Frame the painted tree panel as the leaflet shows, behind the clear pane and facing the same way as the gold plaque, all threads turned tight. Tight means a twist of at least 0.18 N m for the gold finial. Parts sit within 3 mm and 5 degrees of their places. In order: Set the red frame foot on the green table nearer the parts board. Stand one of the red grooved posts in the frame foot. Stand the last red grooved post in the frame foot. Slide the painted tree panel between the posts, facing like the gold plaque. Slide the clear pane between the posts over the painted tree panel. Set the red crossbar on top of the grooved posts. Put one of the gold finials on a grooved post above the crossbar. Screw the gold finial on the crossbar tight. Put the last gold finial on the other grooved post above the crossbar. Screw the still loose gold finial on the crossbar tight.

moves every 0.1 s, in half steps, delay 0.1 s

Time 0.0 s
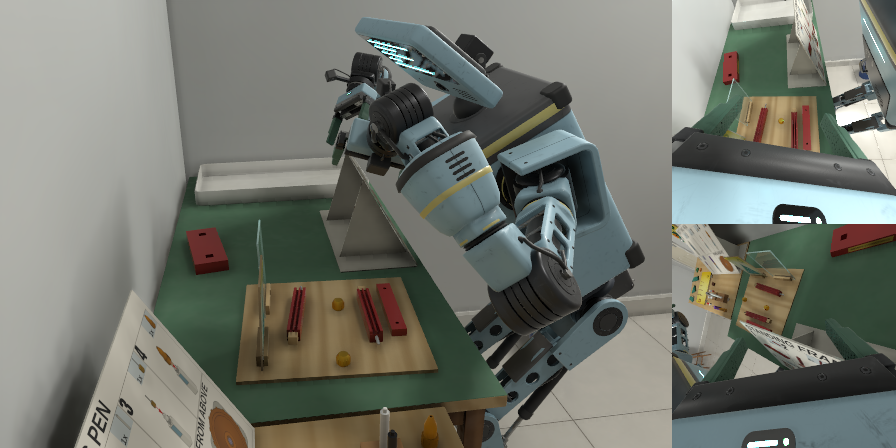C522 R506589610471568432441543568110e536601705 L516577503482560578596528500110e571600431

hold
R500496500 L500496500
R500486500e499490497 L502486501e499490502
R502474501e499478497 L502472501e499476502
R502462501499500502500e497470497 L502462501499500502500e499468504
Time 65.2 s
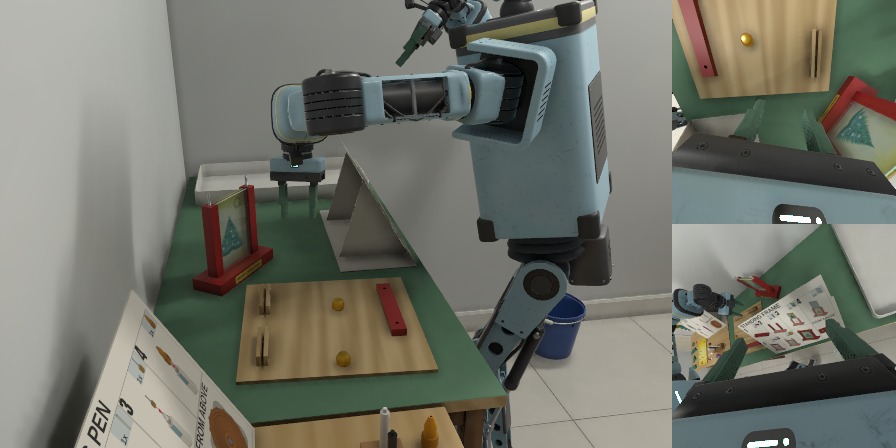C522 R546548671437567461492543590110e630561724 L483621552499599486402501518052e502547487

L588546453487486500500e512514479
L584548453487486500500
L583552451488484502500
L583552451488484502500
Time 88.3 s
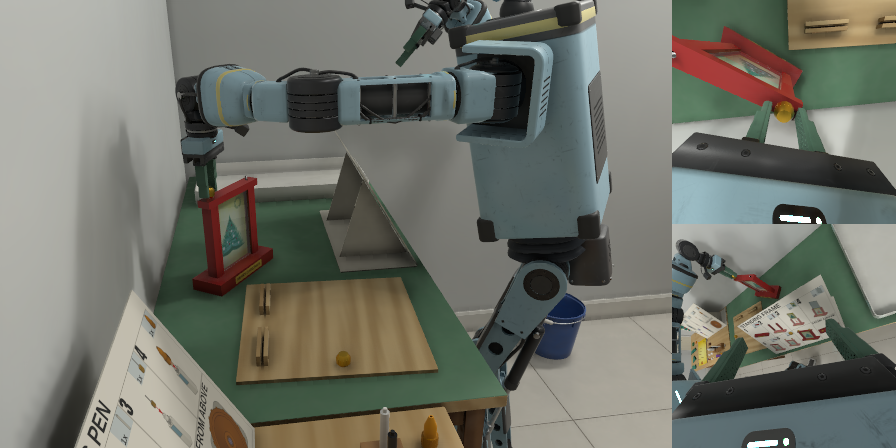C522 R546548670437567462492543590110e630561724 L431606556500600501491501400034e493549509

L500500500500390500500
L500500500500390500500e500498500
L500500500499390498500
L500500500500390500500
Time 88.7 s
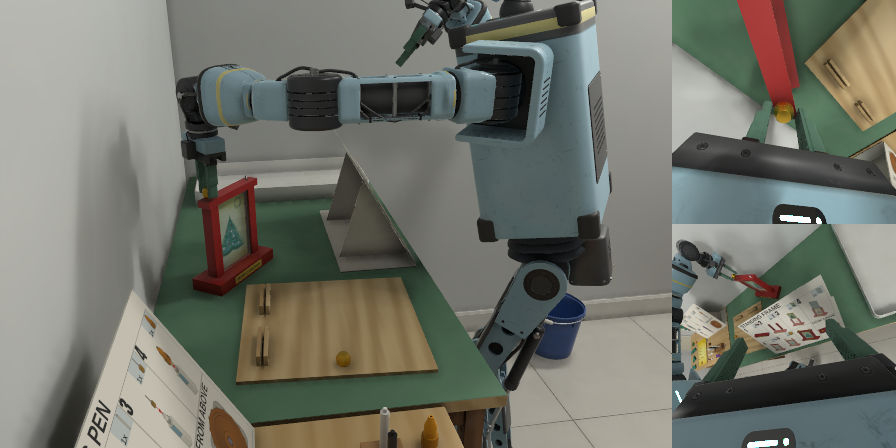C522 R546548670437567462492543590110e630561724 L431606556500600500568501427034e493549508

L500500500500390500500e500496500
L500500500500392500500
L500498500500390500500
L500502500500390500500
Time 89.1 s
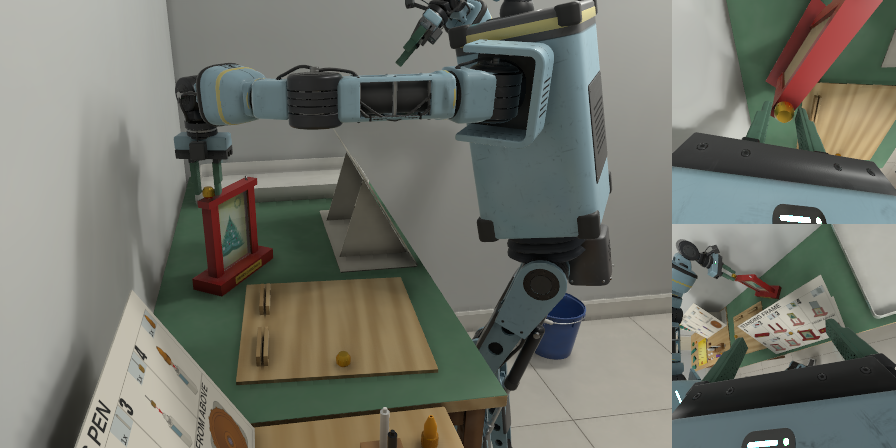C522 R546548670437567462491543590110e630561724 L431606556500600501600500500034e493548509

L500500500500406500466e500496500
L500500500500484500500
L500498500500564500500
L500500500500602500500
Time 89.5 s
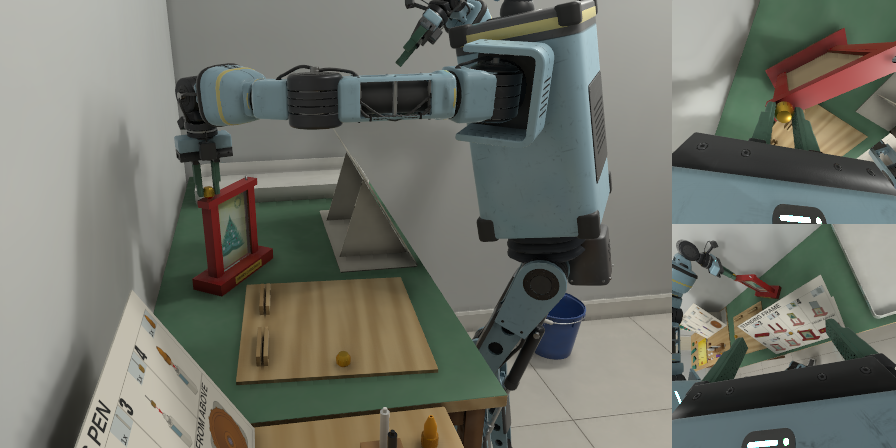C522 R546548670437567462492543590110e630561724 L431606556500600501594500535025e493548509

L500500500500610500500e499498498
L500500500500610500500
L500500500500610500500
L500500500502612499500
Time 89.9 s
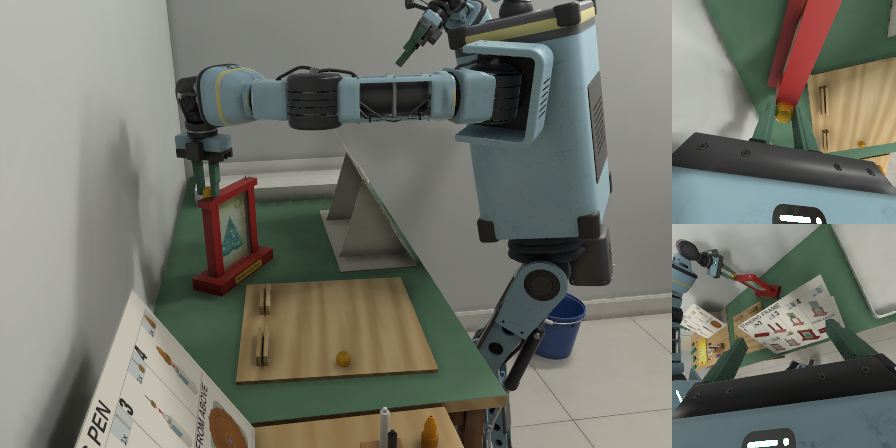C522 R546548671437567462492543590110e630561724 L431607556500600500590500456025e493548509

L500500500502610499500e502496499
L500500500502610499500
L501500502500610500500
L501500502500610500500
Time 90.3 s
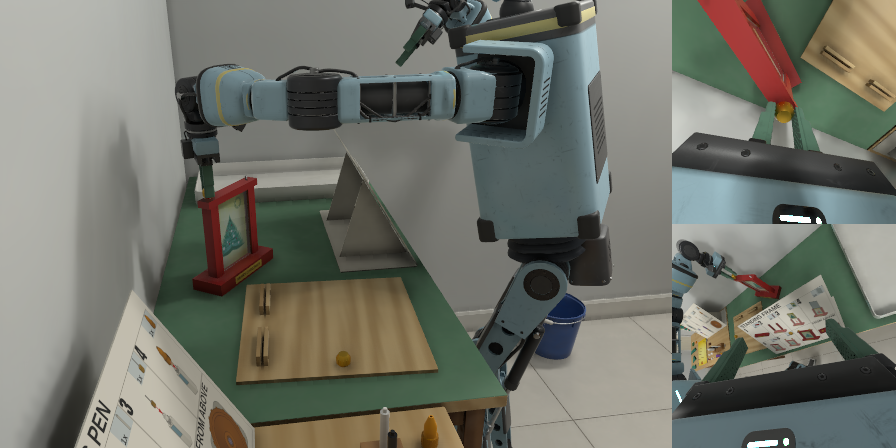C522 R546548670437567462491543590110e630561724 L431607556500600500527500404025e493548509

L500500500502610499500e501498497
L500500500502610499500
L500500500502610499500
L500500500502610499500
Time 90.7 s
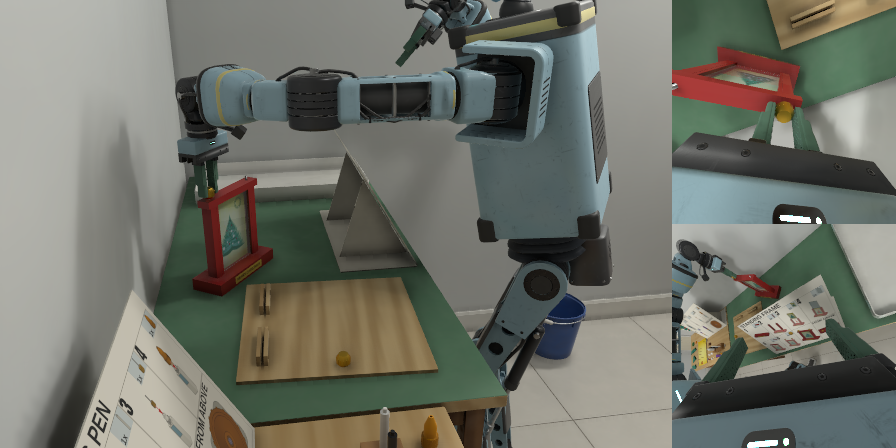C522 R546548670437567462492543590110e630561724 L431607556500600500447500415025e493549509

L500500500502610499500e502498499
L503500501502610499500
L503500501500610500500
L500500500500610500500
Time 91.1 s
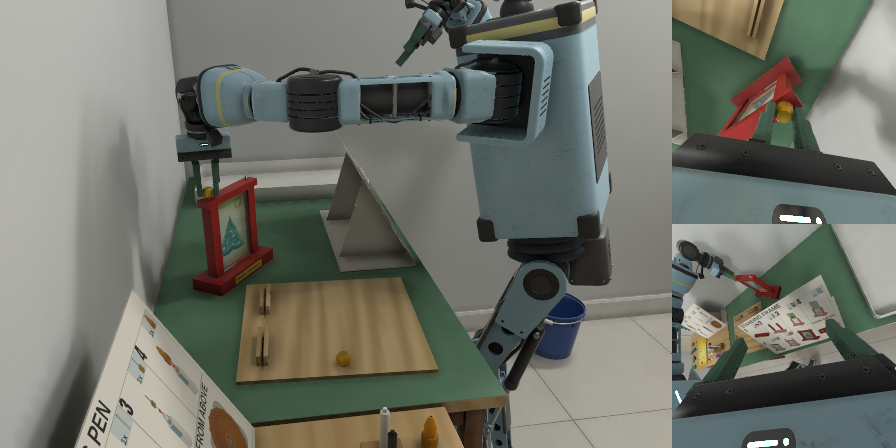C522 R546548670437567462492543590110e630561724 L431607556499600501402499482025e493549509

L500500500500610500500e498496501
L500500500500610500500
L500500500500610500500
L500500500500610500500
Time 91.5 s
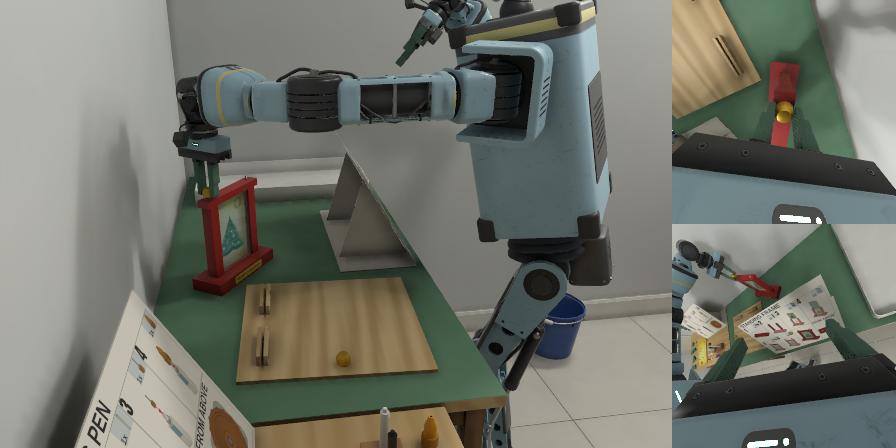C522 R546548671437567462492543590110e630561724 L431607556499600501420499561025e493549509

L500500500500610500500e500498500
L500500500500610500500
L500500500500610500500
L500500500500610500500
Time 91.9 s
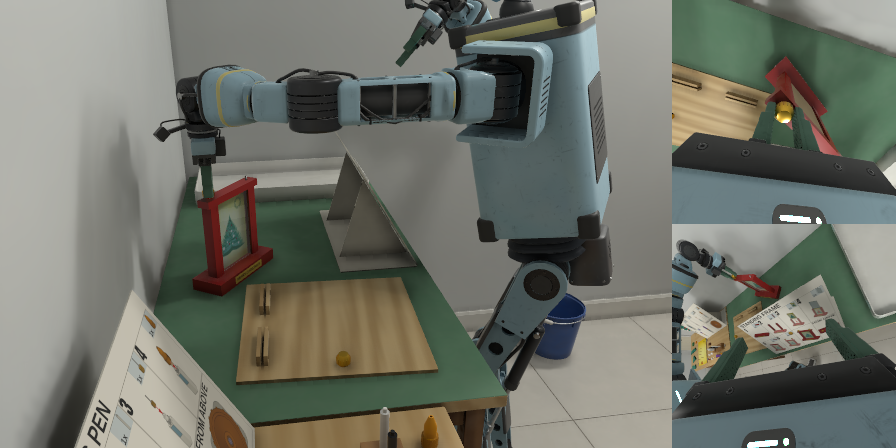C522 R546548670437567462492543590110e630561724 L431607556499600501491499600025e493549509

L500500500500602500500e500496500
L500500500500564500500
L500500500500524500500
hold
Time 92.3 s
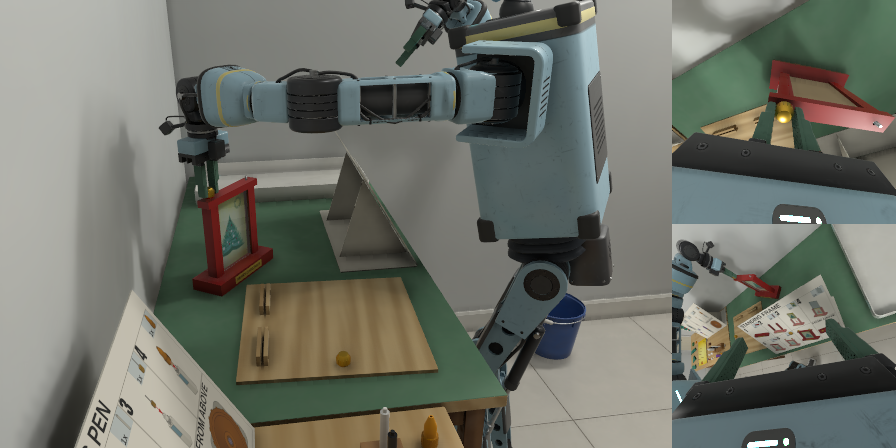C522 R546548670437567462492543590110e630561724 L431607556499600500549500587025e493549509

hold
L500500500500452500510
L500500500500406500500
L499500498500392500500e500496500
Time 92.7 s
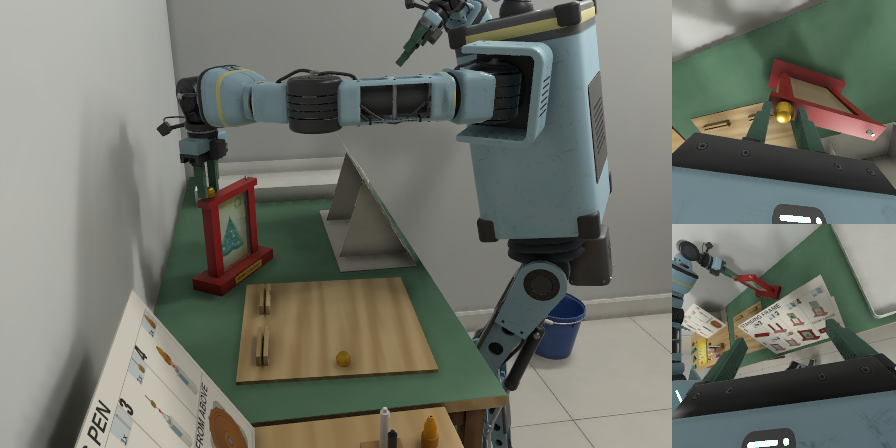C522 R546548670437567462492543590110e630561724 L431607556499600501527500596035e493550509

L499500498500392500500
L500498500500390500500
L500502500499388498500
L500500500500390500500e499496503
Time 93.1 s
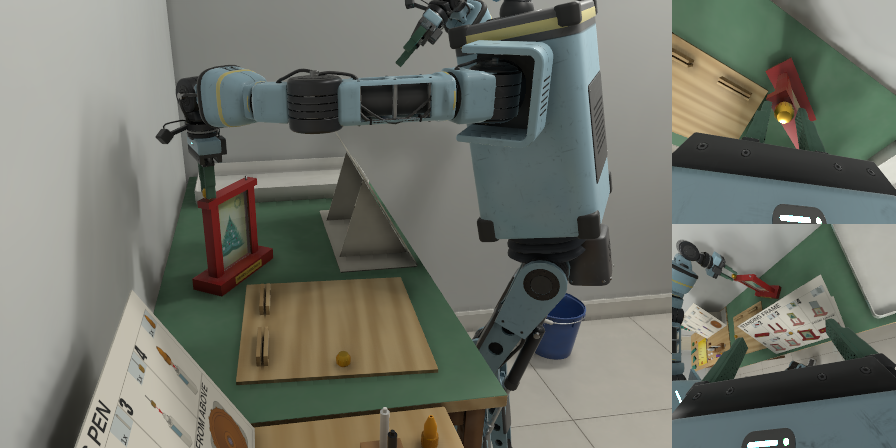C522 R546548670437567462492543590110e630561724 L431607556500600501447499585035e493550508

L500500500500390500500
L500498500500390500500
L502502499499390498500
L500500500500390500500e498494501
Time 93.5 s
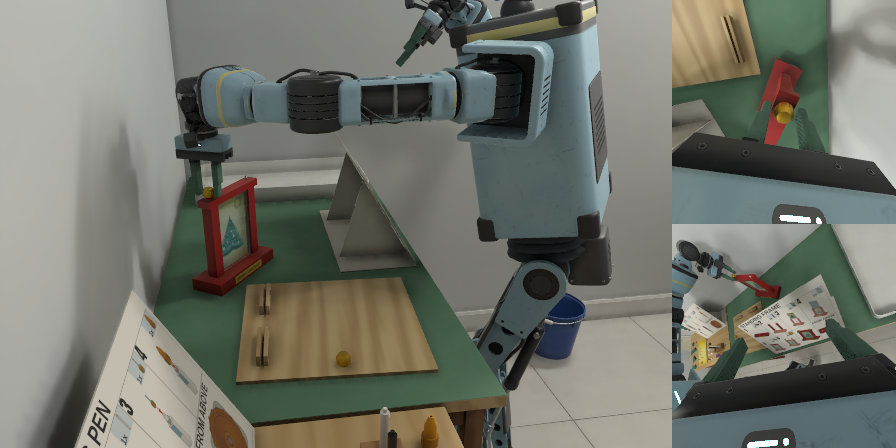C522 R546548670437567462492543590110e630561724 L431607556500600501402499518035e493550509

L500500500500390500500
L500498500500390500500
L500500500499392498500
L500500500499392498500e499496503
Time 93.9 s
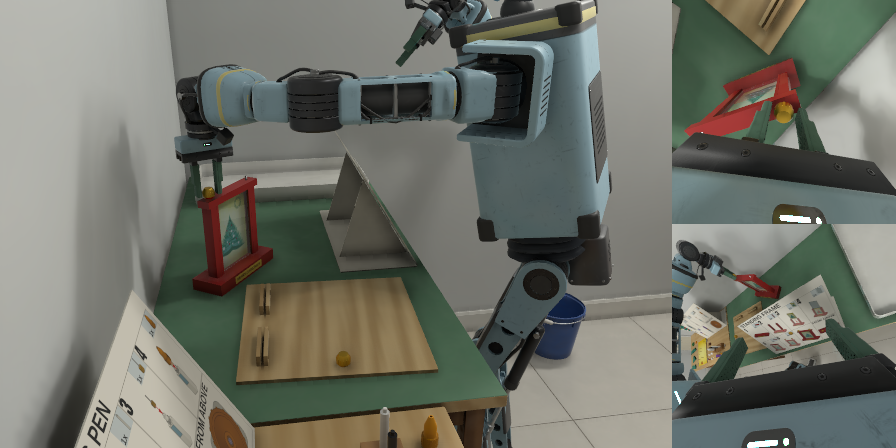C522 R546548670437567462492543590110e630561724 L431607556499600501420500439035e493549508

L500500500500390500500
L500500500500390500500
L500500500500390500500
L500500500499390498500e499496503
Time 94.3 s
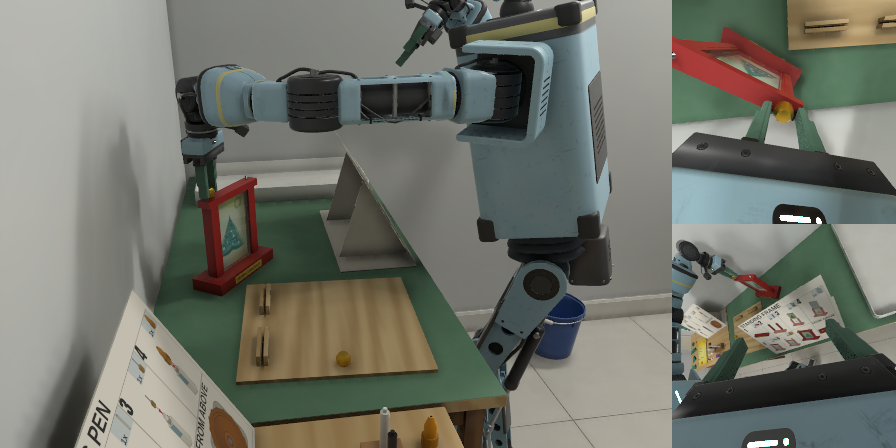C522 R546548670437567462492543590110e630561724 L431607556499600501491501400035e493549508

L500500500500390500500
L501500502500390500500
L500500500500390500500e500496500
L500500500500390500500
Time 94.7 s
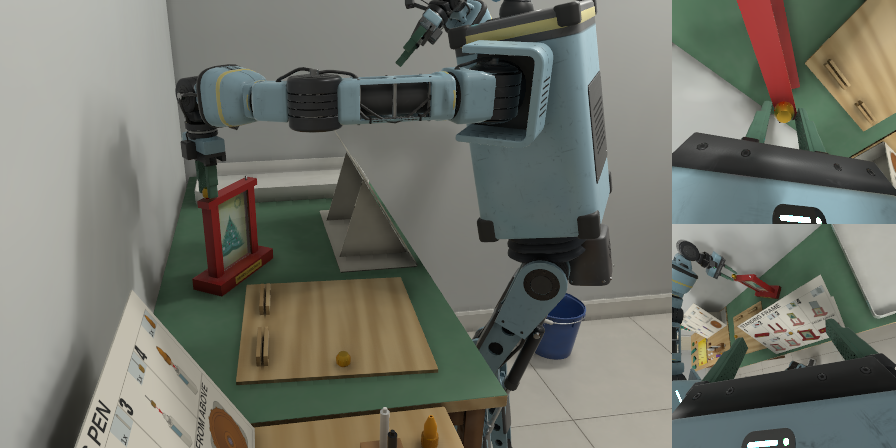C522 R546548670437567462492543590110e630561724 L431607556500600501568501426035e493549508

L500498500500390500500
L500500500499390498500
L500500500500390500500e499496503
L500502500498392501500
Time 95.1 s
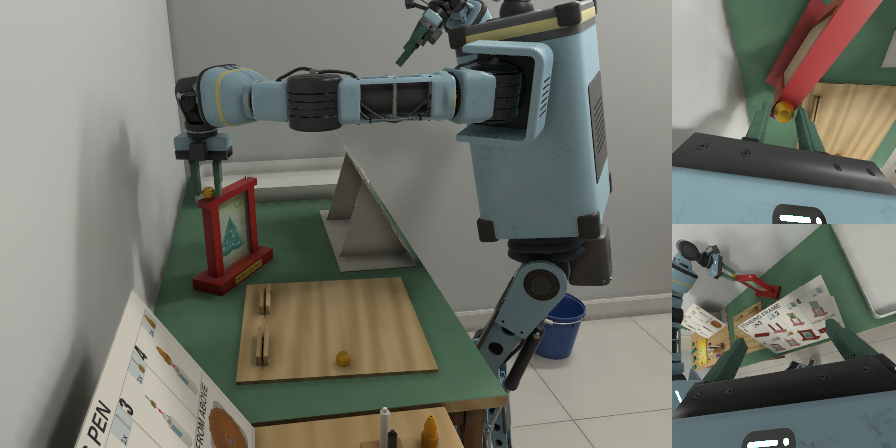C522 R546548670437567462492543590110e630561724 L431607556500600501600500501035e493549509

L500500500500406500465
L500502500500482500500
L500500500500564500500e499496498
L500500500500604500500
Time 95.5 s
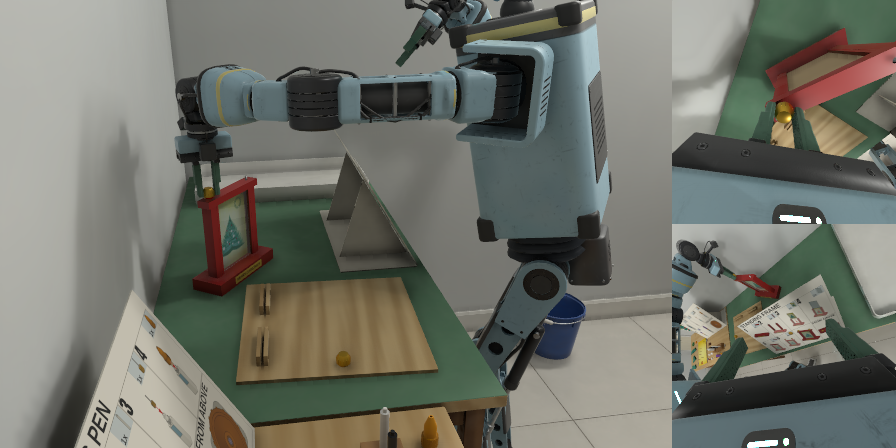C522 R546548670437567462492543590110e630561724 L431607556500600501594500535025e493549509

L500500500500610500500
L500500500500610500500
L500500500502610499500e500498500
L500500500502610499500
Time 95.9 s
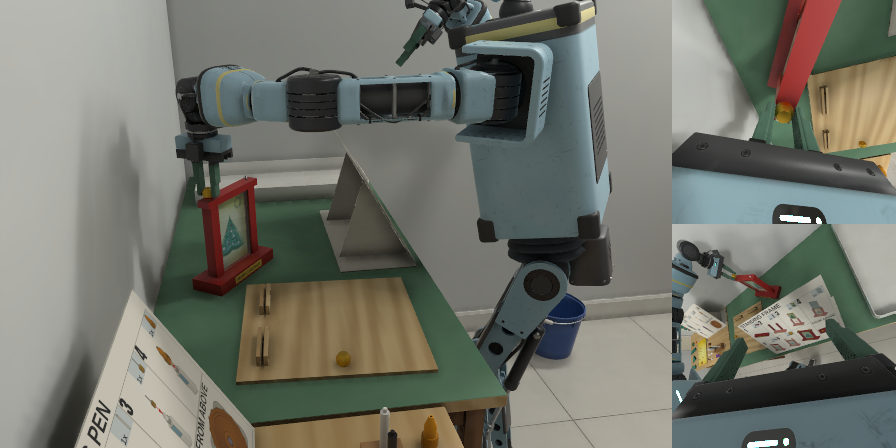C522 R546548670437567462492543590110e630561724 L431607556500600500589500455025e493549509

L500500500500610500500
L500500500501610502500
L500500500501610502500e501496497
L500500500502610499500
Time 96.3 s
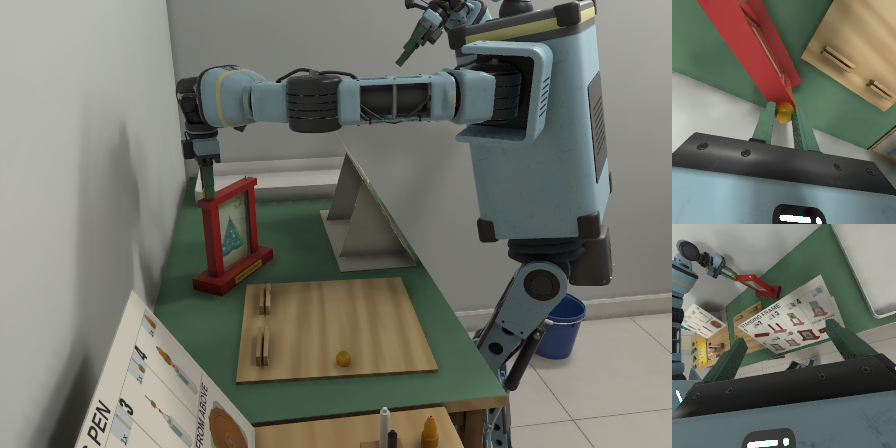C522 R546548670437567462492543590110e630561724 L431607556499600500527501404025e493549508

L500500500502610499500
L501500502500610500500
L500500500500610500500e500498500
L500500500500610500500
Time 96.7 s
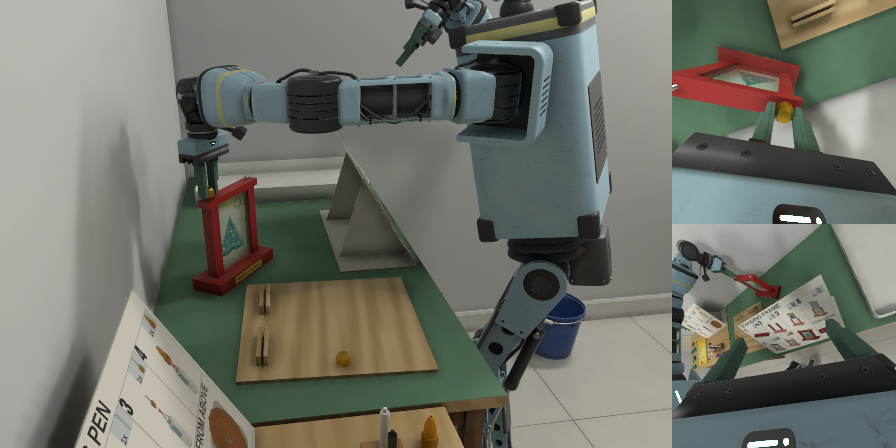C522 R546548670437567462492543590110e630561724 L431607556499600501447500415025e493549508

L500500500500610500500
L500500500500610500500
L500500500500610500500e500496500
L500500500500610500500
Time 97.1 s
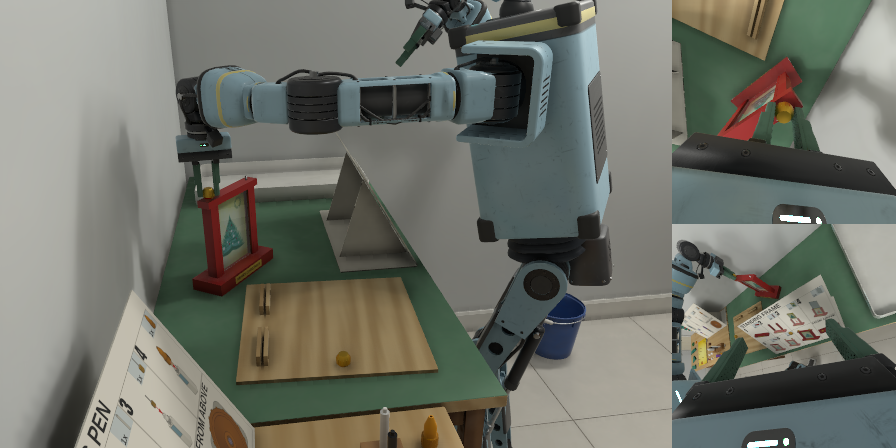C522 R546548670437567462492543590110e630561724 L431607556499600500402500482025e493550509

L500500500500610500500
L500500500500610500500
L500500500502610499500e500496500
L500500500502610499500
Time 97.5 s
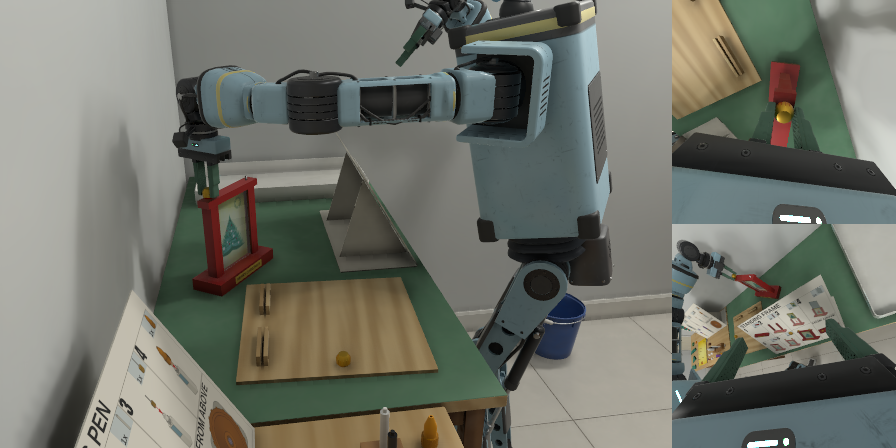C522 R546548670437567462492543590110e630561724 L431607556499600501421499561025e493550509

L500500500500610500500
L500500500500610500500
L500500500500610500500e500498500
L500500500500612500500
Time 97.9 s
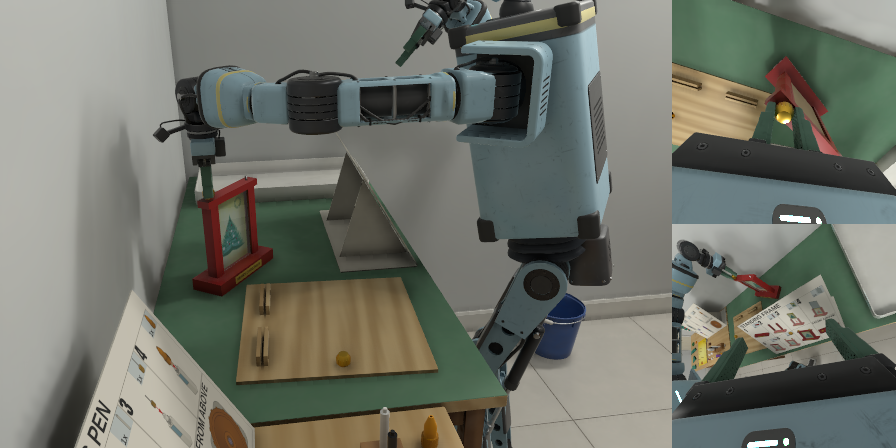C522 R546548670437567462492543590110e630561724 L431607556500600500491500600025e493550509

L500500500500602500500
L500498500502564499500
hold
hold
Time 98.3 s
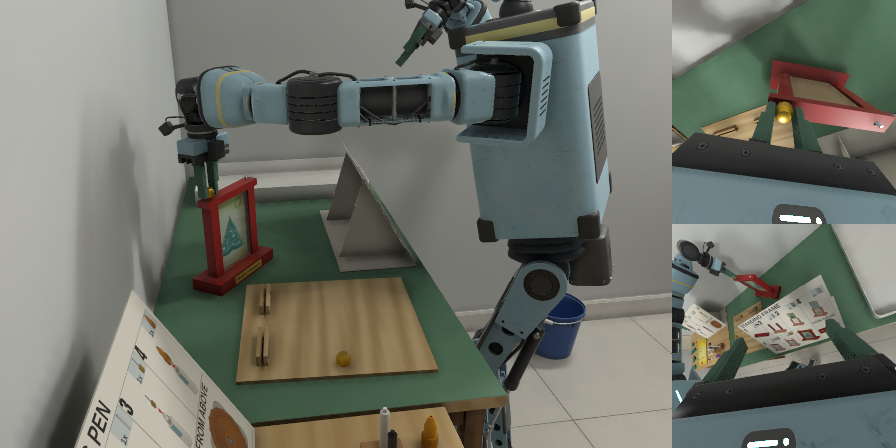C522 R546548670437567462492543590110e630561724 L431607556500600500549500587025e493550509

L500498500500500500500
L500498500500494500510
L500498500500454500500
L500500500500412500500e500494500
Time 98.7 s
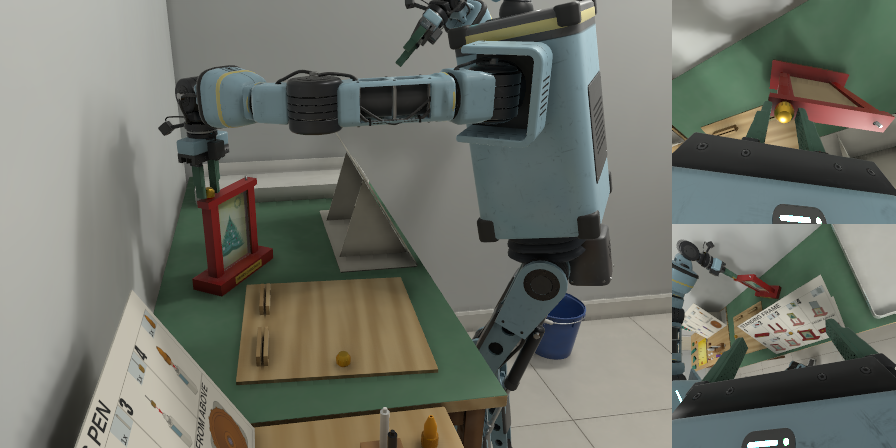C522 R546548670437567462492543590110e630561724 L431607556500600501544500590035e493550509

L500502500500394500500
L500500500500390500500
L502502499500390500500
L500500500500390500500e500496500
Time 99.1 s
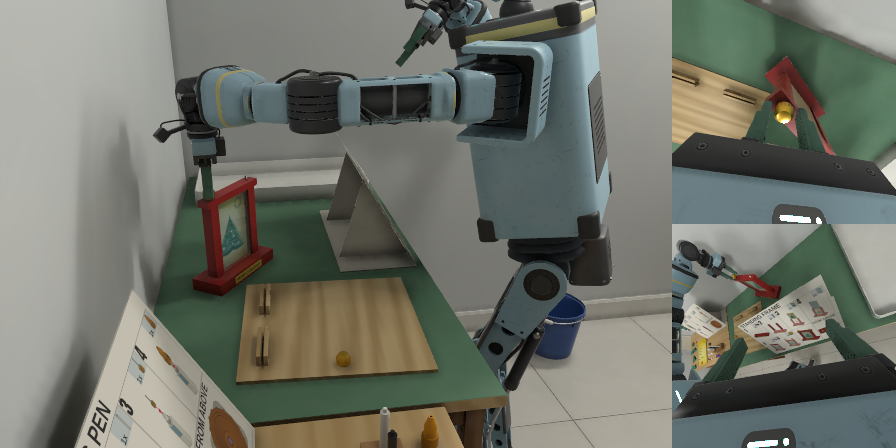C522 R546548670437567462492543590110e630561724 L431607556500600501466499594035e493550508

L500500500499390498500
L500500500499390498500
L502502499497390499500e500498500
L500498500498390501500
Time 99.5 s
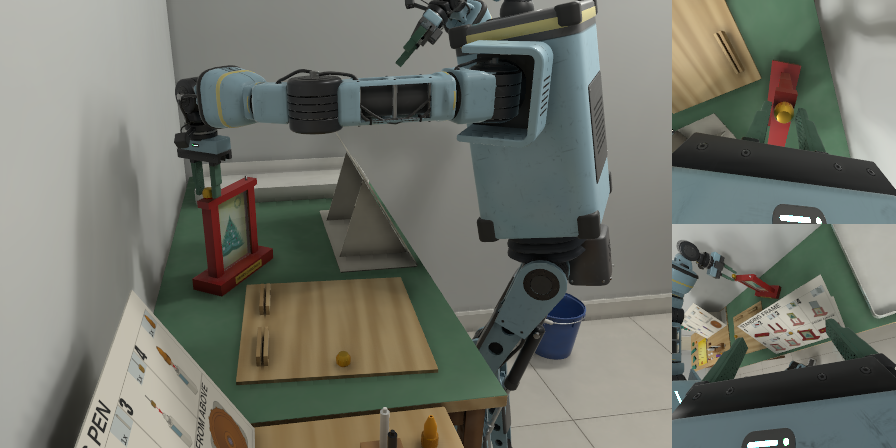C522 R546548671437567462492543590110e630561724 L431607556500600501408500538035e493550509

L500498500500390500500
L500500500500390500500
L500502500500390500500e501496502
L500500500500390500500
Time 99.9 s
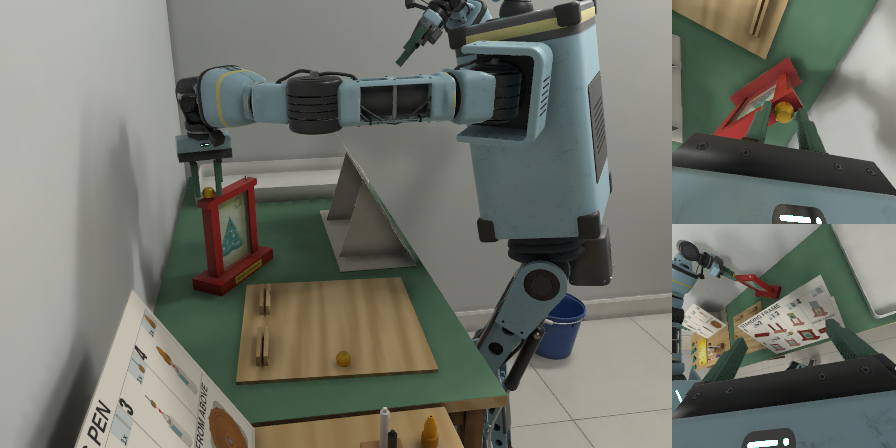C522 R546548670437567462492543590110e630561724 L431607556500600501410500457035e493550508

L500498500500392500500
L502504499499390498500e498500501
L500500500500390500500
L498498501500390500500
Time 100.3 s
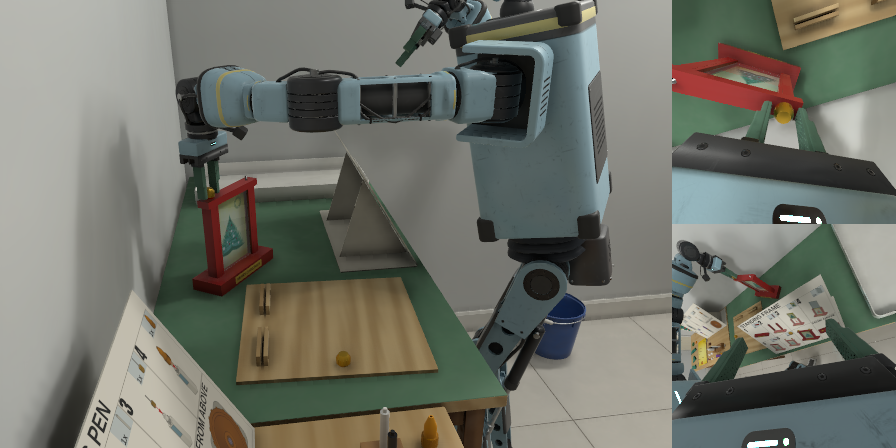C522 R546548671437568462492543590110e630561724 L431607556500600501471501404035e493549509

L500498500500390500500e501496502
L500502500500390500500
L500500500500390500500
L500502500499390498500e498498501
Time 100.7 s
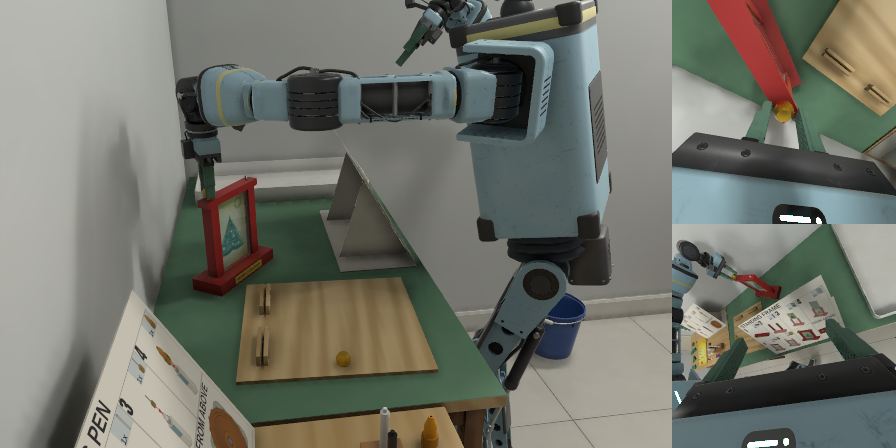C522 R546548670437567462491543590110e630561724 L431607556499600501551501414035e493549509

L500500500500390500500
L500500500500390500500
L500496500500392500500
L500500500500390500500e501494502
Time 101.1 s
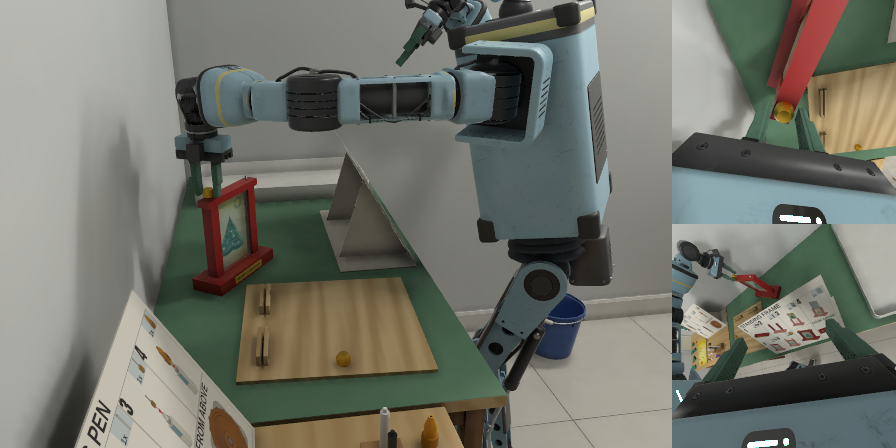C522 R546548670437567462492543590110e630561724 L431607556500600501598500480035e493549508

L500500500500390500500
L500498500500406500465
L500504500500482500500
L498500501500564500500
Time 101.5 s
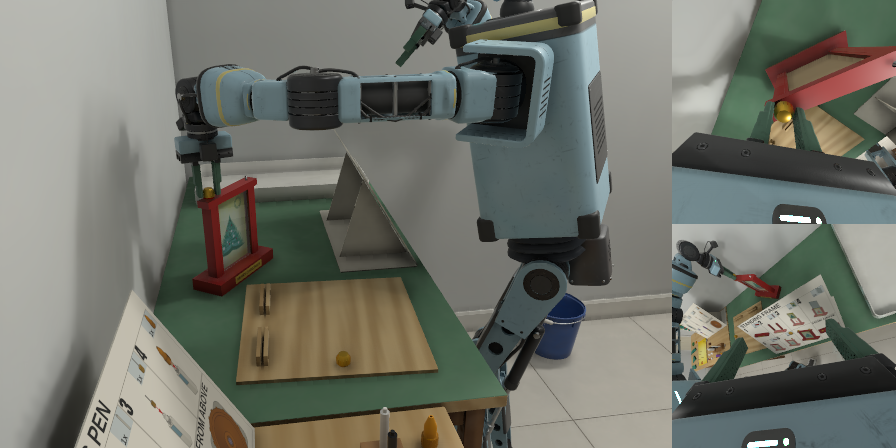C522 R546548670437567462492543590110e630561724 L431607556500600501588500547025e493548508

L500500500500604500500e499496503
L500500500501610502500
L500500500501610502500
L500500500500610500500
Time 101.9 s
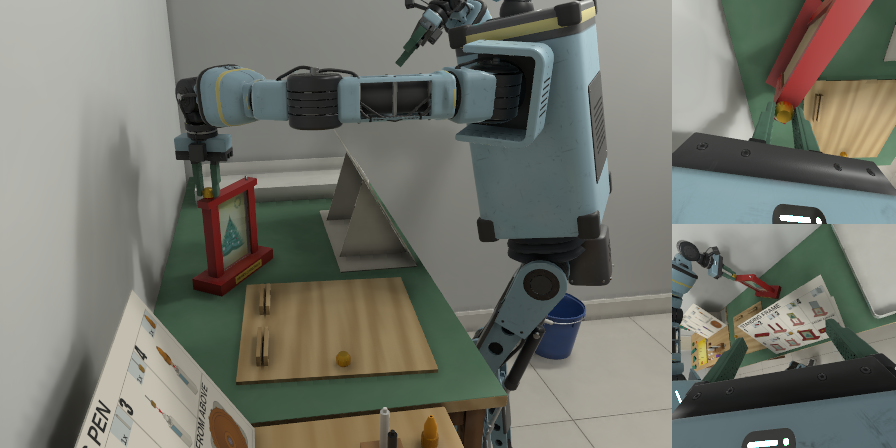C522 R546548670437567462492543590110e630561724 L431607556500600501597501475025e493548509

L500500500500610500500e501498502
L500500500500610500500
L500500500500612500500
L500500500500610500500
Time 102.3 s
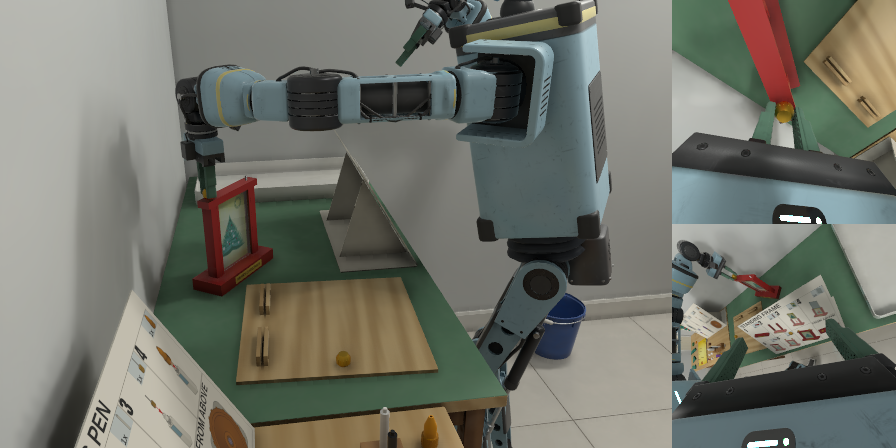C522 R546548670437567462492543590110e630561724 L431607556500600500546500411025e493549509

L500500500502610499500e499498498
L500500500502610499500
L501500502500610500500
L501500502500610500500
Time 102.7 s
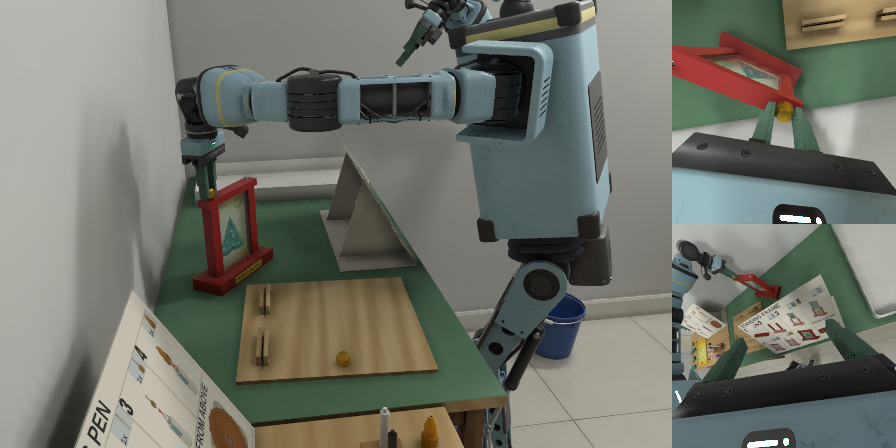C522 R546548671437567462492543590110e630561724 L431607556500600500465500406025e493549509

L500500500502608499500e500496500
L500500500502610499500
L500500500502610499500
L502500499500610500500
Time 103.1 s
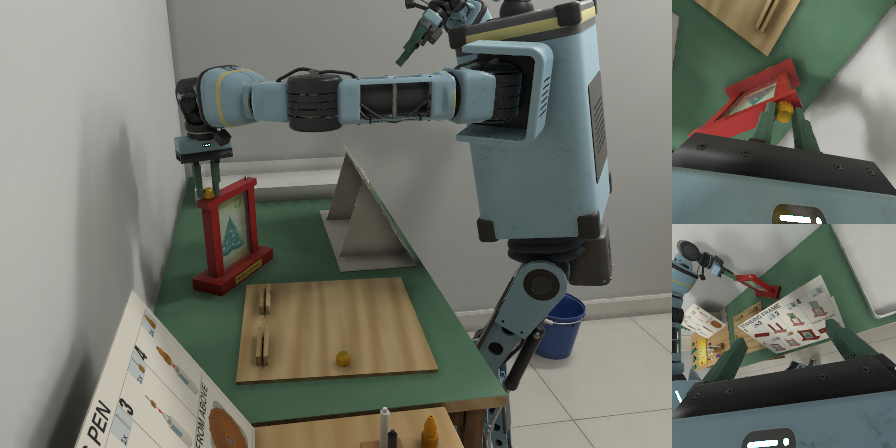C522 R546548670437567462492543590110e630561724 L431607556500600501407500463025e493549509

L502500499500610500500e500498500
L500500500500610500500
L500500500500610500500
L500500500500610500500
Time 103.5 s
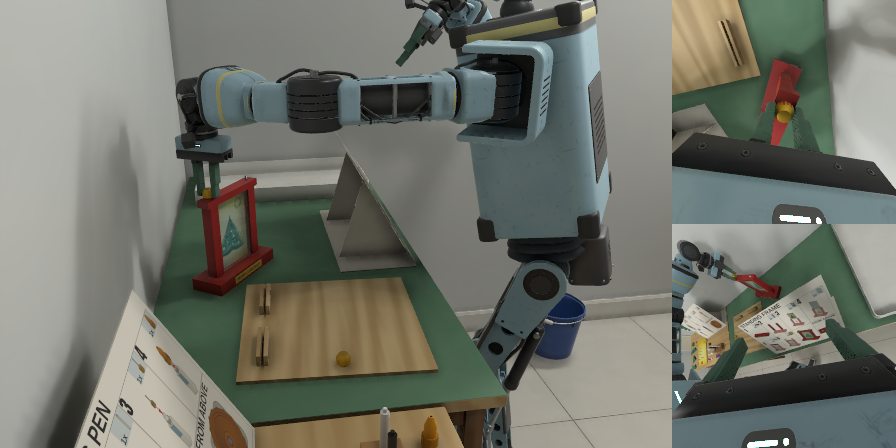C522 R546548670437567462492543590110e630561724 L431607556499600501410499543025e493549509

L500500500500612500500e500496500
L500500500500610500500
L500500500500610500500
L500500500500610500500
